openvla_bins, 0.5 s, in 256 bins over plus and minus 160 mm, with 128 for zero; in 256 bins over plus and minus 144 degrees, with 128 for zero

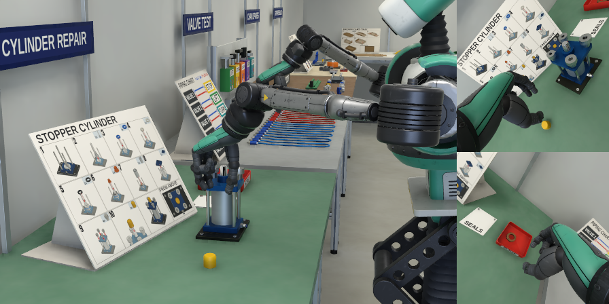R 115 -123 1888, 0 98 21, -98 -5 21, 22, tips 15 22 124, 15 73 126, 7 44 74, -10 40 66, -21 39 59. L -22 68 1389, -1 98 22, 79 14 -59, 40, tips 15 -19 124, 24 -74 125, 6 -75 125, -10 -40 66, -21 -39 59. Base. Camera 525, 0 -98 -22

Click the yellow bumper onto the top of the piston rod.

128 128 128 128 128 128 58 128 128 128 128 128 128 128 128 128 128 128 128 128 128 128 116 194 97 128 109 124 101 128 127 128 128 128 128 128 129 128 128 128 128 128 127 128 128 128 128
